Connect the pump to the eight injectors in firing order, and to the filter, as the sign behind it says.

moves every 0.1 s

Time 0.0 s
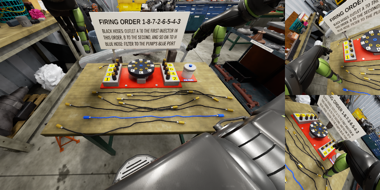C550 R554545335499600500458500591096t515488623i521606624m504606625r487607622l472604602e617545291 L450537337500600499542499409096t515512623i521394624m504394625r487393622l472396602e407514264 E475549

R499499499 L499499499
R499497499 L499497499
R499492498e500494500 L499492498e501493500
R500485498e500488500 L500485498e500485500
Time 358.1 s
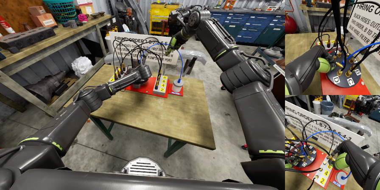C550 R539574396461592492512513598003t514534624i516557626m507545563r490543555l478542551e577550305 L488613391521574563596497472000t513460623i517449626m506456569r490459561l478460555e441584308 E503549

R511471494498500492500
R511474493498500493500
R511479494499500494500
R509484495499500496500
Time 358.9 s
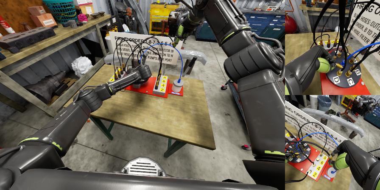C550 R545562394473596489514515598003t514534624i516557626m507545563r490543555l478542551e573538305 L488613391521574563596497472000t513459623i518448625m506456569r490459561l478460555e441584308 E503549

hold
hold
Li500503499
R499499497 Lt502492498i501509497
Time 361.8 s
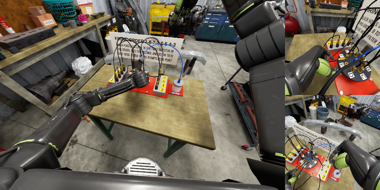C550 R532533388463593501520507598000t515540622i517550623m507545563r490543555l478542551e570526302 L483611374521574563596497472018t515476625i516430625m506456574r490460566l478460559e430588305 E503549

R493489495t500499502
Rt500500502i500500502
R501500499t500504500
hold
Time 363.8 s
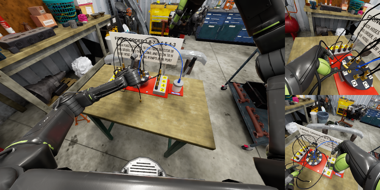C550 R531533373455589507522504597020t514522624i515571626m506543575r490540566l478539559e588534298 L474604373522571566596496472018t515476625i516430625m506456574r490460566l478460559e421587303 E503549

R499505476501500503500 L493473498502500500500e495487504
R498504479501500503500t501501500 L495472498502500500500e497488504
R497505481501500503500 L496473497502500499500t500501500e498489504
R496506482501500503500 L496472497502500499500e499489504
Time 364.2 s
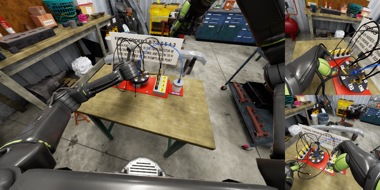C550 R530535364451587509523503597020t515523624i515571626m506543575r490540566l478539559e596539295 L472592372523569569596496472018t515476625i516430625m506456574r490460566l478460559e419582305 E503549

R495507482 L496472497502500500500e499488504
R494506482501501502500 L496472497e499488504
R493507483501501503500 L495472498501500499500t500500499e499487504
R492509483501501503500 L494473498501500499500e497487503
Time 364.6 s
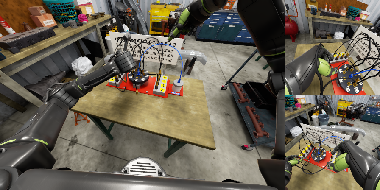C550 R528539357448585511524502597019t515523624i515571626m506543575r490540566l478539559e600542293 L470580372523568570596496472019t515477624i516430625m506456574r490460566l478460559e418576306 E503549

R491510483501500503500 L492473498502500500500i499500501e495482503
R490512483501500503500 L490474498t500499500e492480502
R488513483501501503500 L488475499t501491499i501507499m500500499r500500498l501500499e492481501
R486514483501501504500 L485477501501500499500t501484497i502515496m500500497r500500497l501500497e491485499
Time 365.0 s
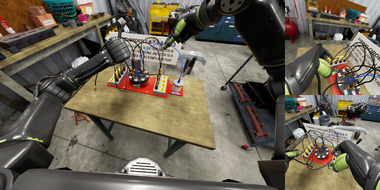C550 R524543351445582513525501597019t515523624i515571626m506543575r490540566l478539559e602546292 L467571372523567571596497472019t515476624i515429626m506456574r490460566l478460559e415568307 E503549

R486515483501500504500 L482482502t501486497e489489497
R486515485501500503500 L481486502500500500500t500494499i500505499m500500497r500500497
R487513487502501503500e502506499 L482489502t499502501i499498501m500500497r500500497l500500498
R489510489 L485492502t499504502i499495502m500500497l500500498
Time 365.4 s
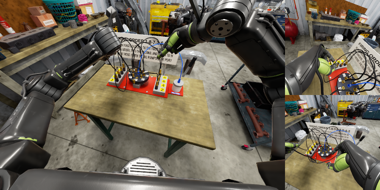C550 R517550344440578516526500596019t515523624i515571626m506543575r490540566l478539559e604550292 L459563373523566571596497472000t516463622i516442623m507456570r490460562l479460556e410565305 E503549

R492507491501500502500 L488495501t499504502m500500497r500500497
R494506493 L491496501r500499499l500499499
R496504495500500501500 L493497500m500500501l500500501
R497503496 L495497500i499499501m500500502r499499502
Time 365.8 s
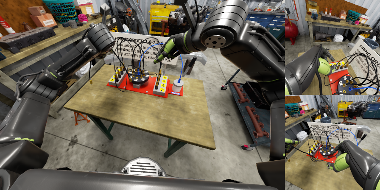C550 R515553342438577517526500596019t515523624i515571626m506543575r490540566l478539559e604552292 L455562374523566571596497472005t515467624i516438624m507456567r490459560l479460554e407565304 E503549

R497502496 L497498499t500501500m500500503l500501502
L498498499m500500503r500500502l500500502
Lr500500502
Ll501500502
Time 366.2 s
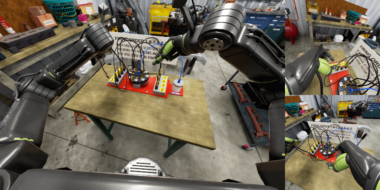C550 R514554341438577517526500596019t515523624i515571626m506543575r490540566l478539559e603552292 L454562374523566571596497472007t515468624i515437625m507456571r490459563l478460557e407564304 E503549

Lm500500501r500500502
Lm500500501
hold
R501499499 Lm499500501
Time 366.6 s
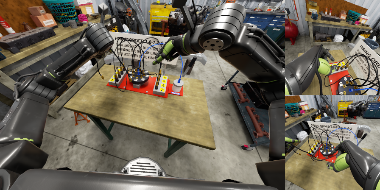C550 R514554341438577517526500596019t515523624i515571626m506543575r490540566l478539559e603552292 L454562374523566571596497472006t515468624i515437625m507457572r490459564l479461558e407564304 E503549

R501499500
hold
Lm500500501
hold
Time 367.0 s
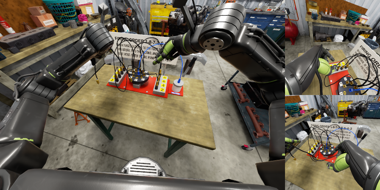C550 R514554341438577517526500596019t515523624i515571626m506543575r490540566l478539559e604552292 L454562374523566571596497472006t515468624i515437625m506457572r490459565l479461558e407564304 E503549

hold
hold
hold
hold
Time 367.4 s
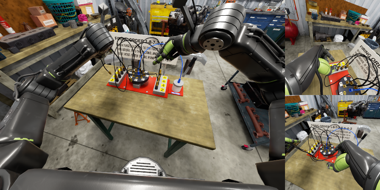C550 R514554341438577517526500596019t515523624i515571626m506543575r490540566l478539559e604552292 L454562374523566571596497472006t515468624i515437625m506457573r490459565l479461558e407564304 E503549

hold
hold
hold
hold
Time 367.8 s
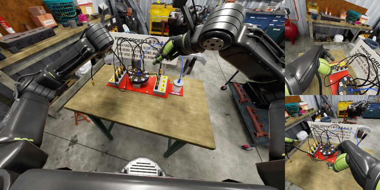C550 R514554341438577517526500596019t515523624i515571626m506543575r490540566l478539559e603552292 L454562374523566571596497472006t515468624i515437625m506457573r490459565l479461558e407564304 E503549

hold
hold
hold
hold
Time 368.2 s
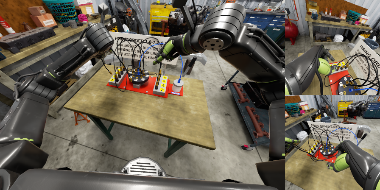C550 R514554341438577517526500596019t515523624i515571626m506543575r490540566l478539559e603552292 L454562374523566571596497472006t515468624i515437625m506457573r490459565l479461558e407564304 E503549

hold
hold
hold
hold
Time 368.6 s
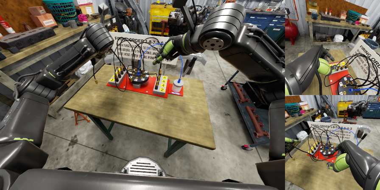C550 R514554341438577517526500596019t515523624i515571626m506543575r490540566l478539559e603552292 L454562374523566571596497472006t515468624i515437625m506457573r490459565l479461558e407564304 E503549

hold
hold
hold
hold
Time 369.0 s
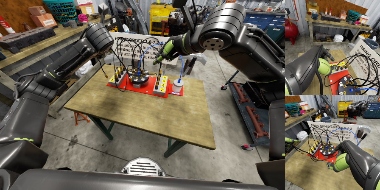C550 R514554341438577517526500596019t515523624i515571626m506543575r490540566l478539559e604552292 L454562374523566571596497472006t515468624i515437625m506457573r490459565l479461558e407564304 E503549

hold
hold
hold
hold
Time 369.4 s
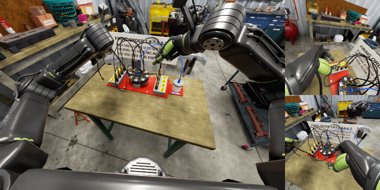C550 R514554341438577517526500596019t515523624i515571626m506543575r490540566l478539559e604552292 L454562374523566571596497472006t515468624i515437625m506457573r490459565l479461558e407564304 E503549

hold
hold
hold
hold
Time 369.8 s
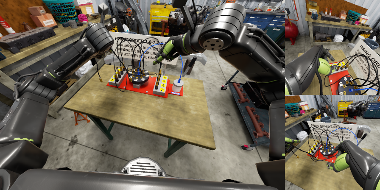C550 R514554341438577517526500596019t515523624i515571626m506543575r490540566l478539559e604552292 L454562374523566571596497472006t515468624i515437625m506457573r490459565l479461558e407564304 E503549

hold
hold
hold
hold
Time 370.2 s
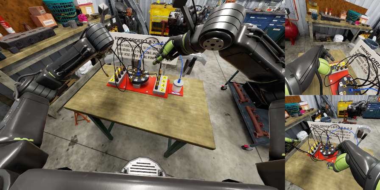C550 R514554341438577517526500596019t515523624i515571626m506543575r490540566l478539559e604552292 L454562374523566571596497472006t515468624i515437625m506457573r490459565l479461558e407564304 E503549

hold
hold
hold
hold
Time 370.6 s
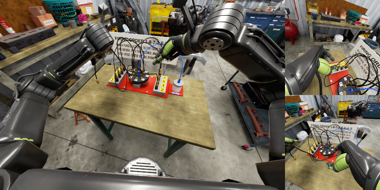C550 R514554341438577517526500596019t515523624i515571626m506543575r490540566l478539559e604552292 L454562374523566571596497472006t515468624i515437625m506457573r490459565l479461558e407564304 E503549

hold
hold
hold
hold
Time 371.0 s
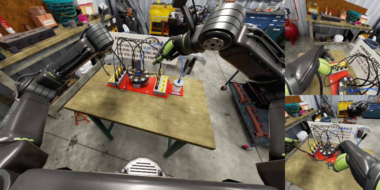C550 R514554341438577517526500596019t515523624i515571626m506543575r490540566l478539559e604552292 L454562374523566571596497472006t515468624i515437625m506457573r490459565l479461558e407564304 E503549

hold
hold
hold
hold
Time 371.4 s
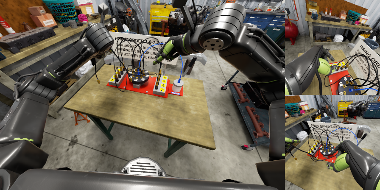C550 R514554341438577517526500596019t515523624i515571626m506543575r490540566l478539559e604552292 L454562374523566571596497472006t515468624i515437625m506457573r490459565l479461558e407564304 E503549

hold
hold
hold
hold
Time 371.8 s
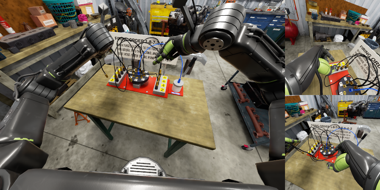C550 R514554341438577517526500596019t515523624i515571626m506543575r490540566l478539559e604552292 L454562374523566571596497472006t515468624i515437625m506457573r490459565l479461558e407564304 E503549

hold
hold
hold
hold
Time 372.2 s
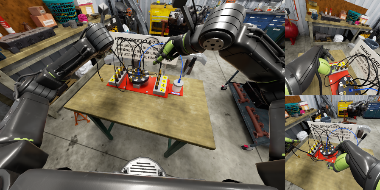C550 R514554341438577517526500596019t515523624i515571626m506543575r490540566l478539559e604552292 L454562374523566571596497472006t515468624i515437625m506457573r490459565l479461558e407564304 E503549

hold
hold
hold
hold
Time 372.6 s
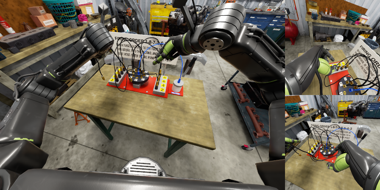C550 R514554341438577517526500596019t515523624i515571626m506543575r490540566l478539559e604552292 L454562374523566571596497472006t515468624i515437625m506457573r490459565l479461558e407564304 E503549

hold
hold
hold
hold
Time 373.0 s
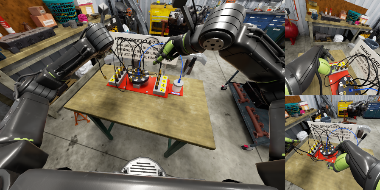C550 R514554341438577517526500596019t515523624i515571626m506543575r490540566l478539559e604552292 L454562374523566571596497472006t515468624i515437625m506457573r490459565l479461558e407564304 E503549

hold
hold
hold
hold
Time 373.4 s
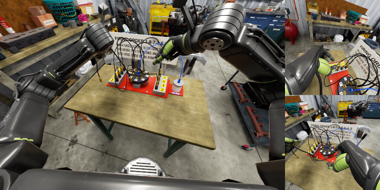C550 R514554341438577517526500596019t515523624i515571626m506543575r490540566l478539559e604552292 L454562374523566571596497472006t515468624i515437625m506457573r490459565l479461558e407564304 E503549

hold
hold
hold
hold
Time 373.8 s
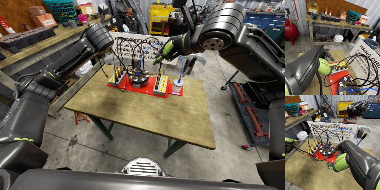C550 R514554341438577517526500596019t515523624i515571626m506543575r490540566l478539559e604552292 L454562374523566571596497472006t515468624i515437625m506457573r490459565l479461558e407564304 E503549

L503498498
L506498498
L509497498
L511496498
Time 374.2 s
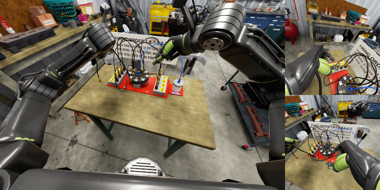C550 R514554341438577517526500596019t515523624i515571626m506543575r490540566l478539559e604552292 L456561374523566571596497472006t515468624i515437625m506457573r490459565l479461558e409564305 E503549

L515494498
L518493497e515492508
L519491497e512485507
L519488497e510479506
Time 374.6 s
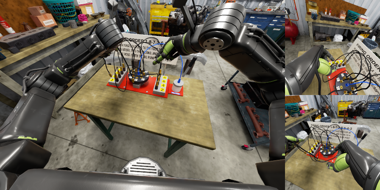C550 R514554341438577517526500596019t515523624i515571626m506543575r490540566l478539559e603552292 L463559374523566571596497472006t515468624i515437625m506457573r490459565l479461558e414561308 E503549

L516484497e509475505
Re500500500 L512481497e508475503
L506478498e504476501
L501478499e503481500
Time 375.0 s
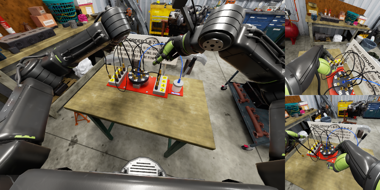C550 R514554341438577517526500596019t515523624i515571626m506543575r490540566l478539559e603552292 L468551373523566572596497472006t515468624i515437625m506457573r490459565l479461558e417550309 E503549

L495477499e501484499
L490479499e496487497
L486481499e491488495
L482484499e486485492
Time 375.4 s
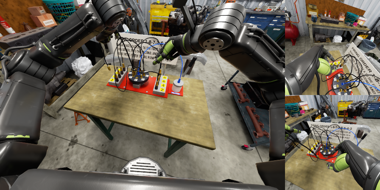C550 R514554341438577517526500596019t515523624i515571626m506543575r490540566l478539559e603552292 L466543374523566571596497472006t515468624i515437625m506457573r490459565l479461558e415544308 E503549

L480487500e482484489
L478491500e483487489
L478495500e483495490
L478499500e485501492
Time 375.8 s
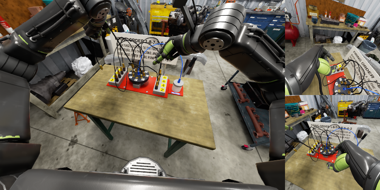C550 R514554341438577517526500596019t515523624i515571626m506543575r490540566l478539559e604552292 L456539374523566571596497472006t515468624i515437625m506457573r490459565l479461558e407539303 E503549

L479502500e484506492
R500499499 L481504500e487505493
L484504499
L488504499
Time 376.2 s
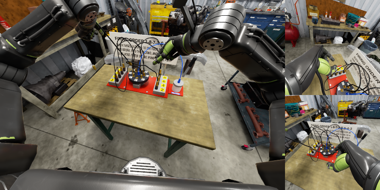C550 R514554341438577517526500596019t515523624i515571626m506543575r490540566l478539559e604552292 L448541375523566571596497472006t515468624i515437625m506457573r490459565l479461558e401541299 E503549

L491502499
L493501499
L495501499
L497501499
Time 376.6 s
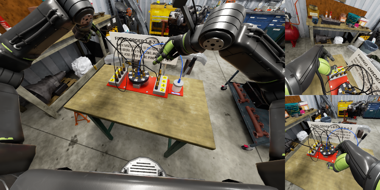C550 R514554341438577517526500596019t515523624i515571626m506543575r490540566l478539559e604552292 L444542375523566571596497472006t515468624i515437625m506457573r490459565l479461558e398542298 E503549

hold
hold
hold
hold
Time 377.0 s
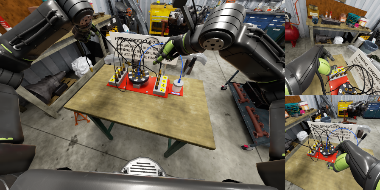C550 R514554341438577517526500596019t515523624i515571626m506543575r490540566l478539559e604552292 L444543375523566571596497472006t515468624i515437625m506457573r490459565l479461558e398542298 E503549

hold
hold
hold
hold
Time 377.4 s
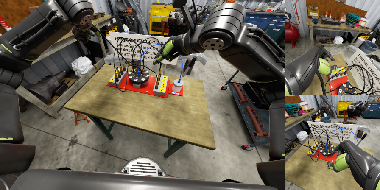C550 R514554341438577517526500596019t515523624i515571626m506543575r490540566l478539559e604552292 L444543375523566571596497472006t515468624i515437625m506457573r490459565l479461558e398542298 E503549

hold
hold
hold
hold
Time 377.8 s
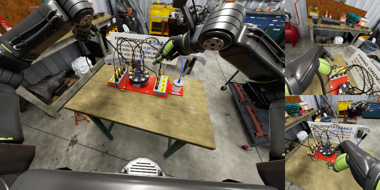C550 R514554341438577517526500596019t515523624i515571626m506543575r490540566l478539559e604552292 L444543375523566571596497472006t515468624i515437625m506457573r490459565l479461558e398542298 E503549

hold
hold
hold
hold
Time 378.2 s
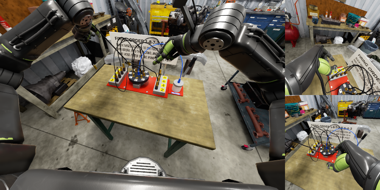C550 R514554341438577517526500596019t515523624i515571626m506543575r490540566l478539559e604552292 L444543375523566571596497472006t515468624i515437625m506457573r490459565l479461558e398542298 E503549

L500495499
L500492499
L500489499
L499486499
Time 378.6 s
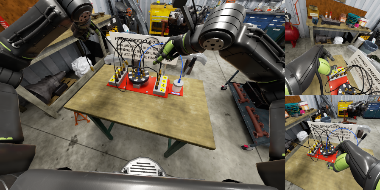C550 R514554341438577517526500596019t515523624i515571626m506543575r490540566l478539559e604552292 L444541375523566571596497472006t515468624i515437625m506457573r490459565l479461558e399541298 E503549

L496483499
L494482498
L492484497
L491488497
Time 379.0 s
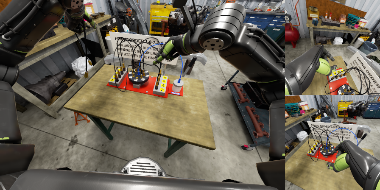C550 R514554341438577517526500596019t515523624i515571626m506543575r490540566l478539559e604552292 L442534375523566571596497472006t515468624i515437625m506457573r490459565l479461558e399538297 E503549

L491491497
L492493497
L494495497
L497496498
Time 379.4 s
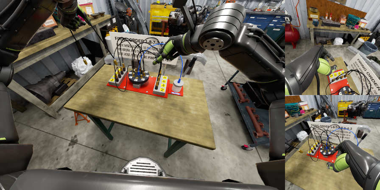C550 R514554341438577517526500596019t515523624i515571626m506543575r490540566l478539559e604552292 L438531374523566571596497472006t515468624i515437625m506457573r490459565l479461558e397538296 E503549

L499497498
hold
hold
hold
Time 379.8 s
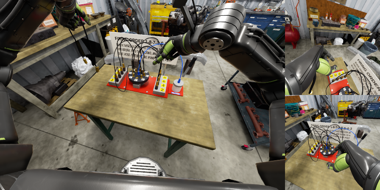C550 R514554341438577517526500596019t515523624i515571626m506543575r490540566l478539559e604552292 L437530374523566571596497472006t515468624i515437625m506457573r490459565l479461558e397538296 E503549

hold
hold
hold
hold
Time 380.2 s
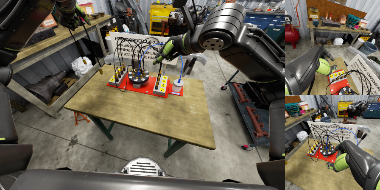C550 R514554341438577517526500596019t515523624i515571626m506543575r490540566l478539559e604552292 L437530374523566571596497472006t515468624i515437625m506457573r490459565l479461558e397538296 E503549

hold
hold
hold
hold
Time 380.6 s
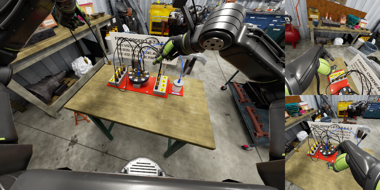C550 R514554341438577517526500596019t515523624i515571626m506543575r490540566l478539559e604552292 L437530374523566571596497472006t515468624i515437625m506457573r490459565l479461558e397538296 E503549

hold
hold
hold
hold
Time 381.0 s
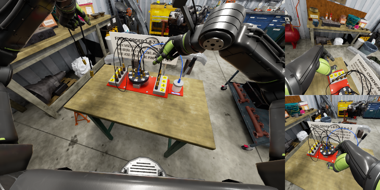C550 R514554341438577517526500596019t515523624i515571626m506543575r490540566l478539559e604552292 L437530374523566571596497472006t515468624i515437625m506457573r490459565l479461558e397538296 E503549

hold
hold
hold
hold
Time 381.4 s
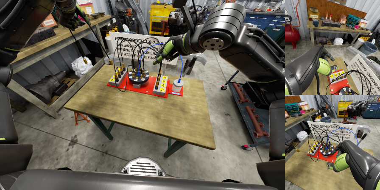C550 R514554341438577517526500596019t515523624i515571626m506543575r490540566l478539559e604552292 L437530374523566571596497472006t515468624i515437625m506457573r490459565l479461558e397538296 E503549

hold
hold
hold
hold
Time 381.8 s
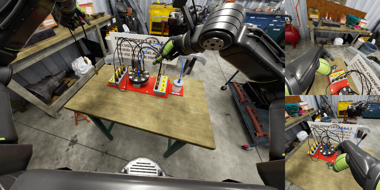C550 R514554341438577517526500596019t515523624i515571626m506543575r490540566l478539559e604552292 L437530374523566571596497472006t515468624i515437625m506457573r490459565l479461558e397538296 E503549

hold
hold
hold
hold
